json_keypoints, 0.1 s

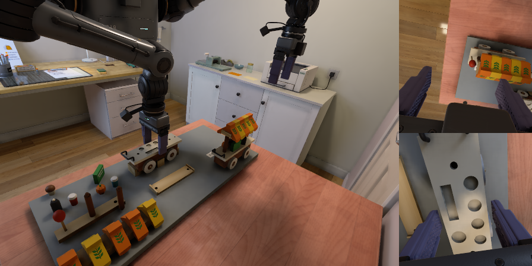R 377 -113 93, 0 0 -100, -100 -1 0, 71. L 603 238 331, 0 0 -100, 0 -100 0, 94. Base. Camera 839 -454 486, -54 67 -51, 74 66 9
{"right": {"points": [376.8, -112.9, 212.5, 422.6, -112.2, 92.6, 331.6, -113.3, 92.4]}, "left": {"points": [603.6, 237.6, 451.2, 603.5, 180.7, 331.1, 603.4, 294.7, 331.2]}, "base": [0.0, 0.0, 0.000]}

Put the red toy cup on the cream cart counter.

{"right": {"points": [377.7, -124.9, 232.5, 406.1, -124.5, 112.6, 350.0, -125.2, 112.5]}, "left": {"points": [603.6, 237.6, 450.9, 603.6, 180.6, 330.9, 603.5, 294.6, 330.9]}, "base": [0.0, 0.1, 0.000]}
